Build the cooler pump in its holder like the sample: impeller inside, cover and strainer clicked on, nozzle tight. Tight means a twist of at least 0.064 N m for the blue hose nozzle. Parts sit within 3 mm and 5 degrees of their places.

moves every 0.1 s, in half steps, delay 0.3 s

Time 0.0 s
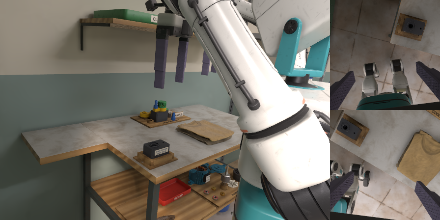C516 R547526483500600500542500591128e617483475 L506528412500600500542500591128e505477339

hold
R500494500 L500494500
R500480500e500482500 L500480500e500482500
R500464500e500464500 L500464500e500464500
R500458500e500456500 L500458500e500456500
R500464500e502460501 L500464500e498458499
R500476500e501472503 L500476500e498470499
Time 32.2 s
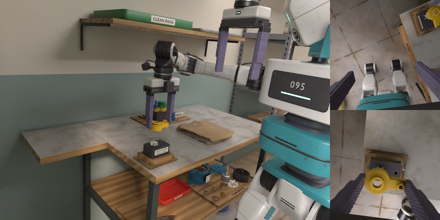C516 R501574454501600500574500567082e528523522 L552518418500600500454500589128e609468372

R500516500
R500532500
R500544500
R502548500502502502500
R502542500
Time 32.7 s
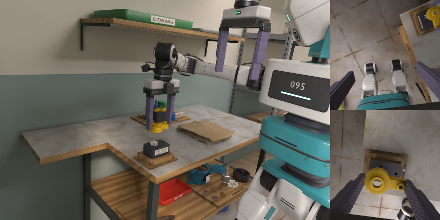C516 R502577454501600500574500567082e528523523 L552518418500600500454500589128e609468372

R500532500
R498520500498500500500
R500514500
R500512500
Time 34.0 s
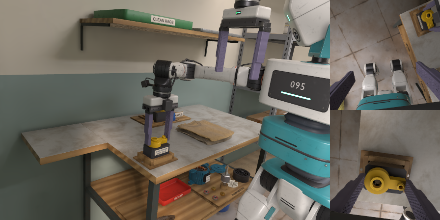C516 R502590454500600500575500566082e528529524 L552518418500600500454500589128e609468372

R500528500
R500530500
R500532500
hold
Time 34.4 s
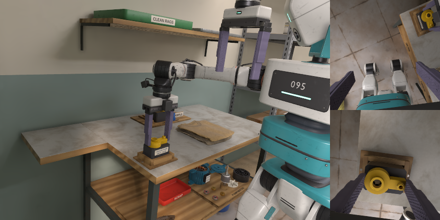C516 R502591454501600500575500566082e528529524 L552518418500600500454500589128e609468372

hold
R500520500
R500510500
R500504500
R500500500500500502511
hold
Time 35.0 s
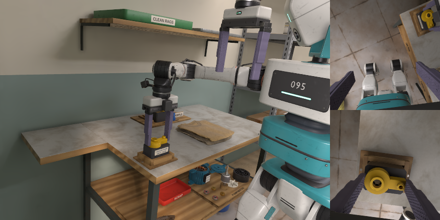C516 R502591454501600500575499566082e528529523 L552518418500600500454500589128e609468372

hold
hold
hold
hold
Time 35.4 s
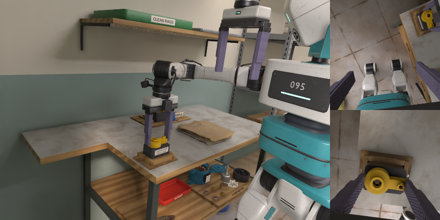C516 R502591454501600500575499566082e528529524 L552518418500600500454500589128e609468372

R500496500
R500480500
R501466506e499478504
R507466533
R512474565
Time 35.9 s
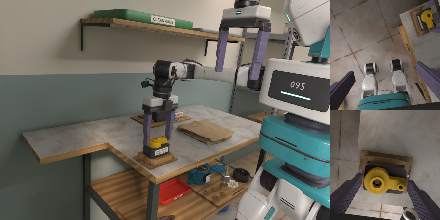C516 R502590454500600500575500566093e528529524 L552518418500600500454500589128e609468372

R515480587
R519484598500500498497
R521486604
R521488606502500500496
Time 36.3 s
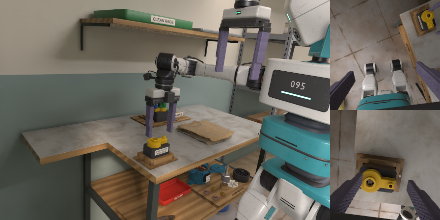C516 R503584461500600500575500566093e531526530 L552518417500600500454500589128e609467372

R521490606
R521492604
R521492604
R521494606502500498497
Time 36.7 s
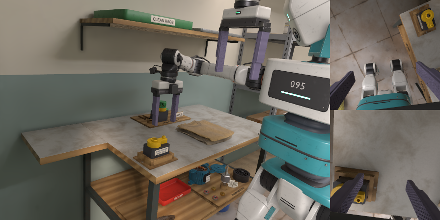C516 R507580483500600499575501566089e543525549 L552518418500600500454500589128e609467372

R523500606
R525506605
R525508605
R525508605e581506532
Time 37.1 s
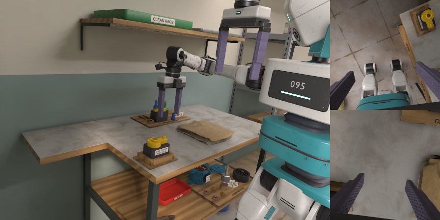C516 R512578506500600500575500566086e560525563 L552518418500600500454500589128e609467372

R525506603e579508526
R525506603500500500496e574506519
R527506605e570502513
R529506604502500500495e565502508
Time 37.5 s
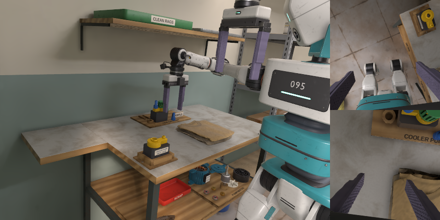C516 R518580529500600500575500567086e579525571 L552518418500600500454500589128e609468372

R529504602e559502506
R527504603e550500503
R515506605e531500501
R498510605e506500501
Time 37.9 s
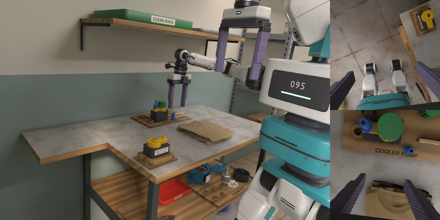C516 R524581552500600499575501567081e595526574 L552518418500600500454500589128e609467372

R475514600e478498501
R455518592e451496499
R441520578e436498496
R438520565502500502500
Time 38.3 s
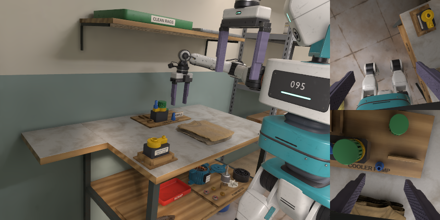C516 R527582575500600499575500567081e601527574 L552518418500600500454500589128e609468372

R443518549
R451518537
R466522524
R482522510
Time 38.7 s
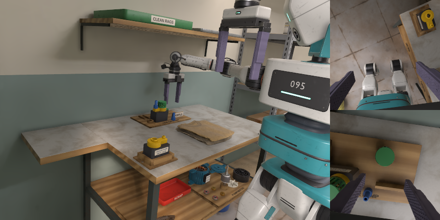C516 R517587593501600499575500567081e588526573 L552518418500600500454500589128e609467372

R492514502
hold
hold
hold
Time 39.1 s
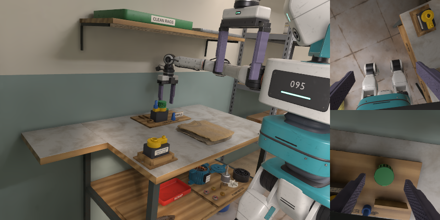C516 R510591599500600499575500567081e579526571 L552518418500600500454500589128e609467372

hold
hold
R498500500
R498500498
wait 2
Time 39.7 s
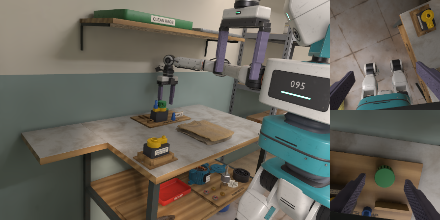C516 R509592599500600500575500567081e579526571 L552518418500600500454500589128e609467372

hold
R500514500
R502530500
R502538500
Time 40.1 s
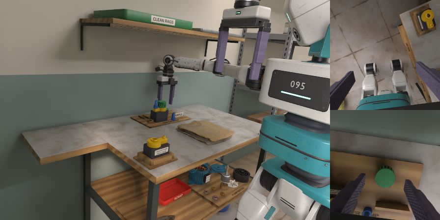C516 R509592598500600500575500567081e579526571 L552518418500600500454500589128e609467372

R502536500
R500530500
R500522500
R500512500
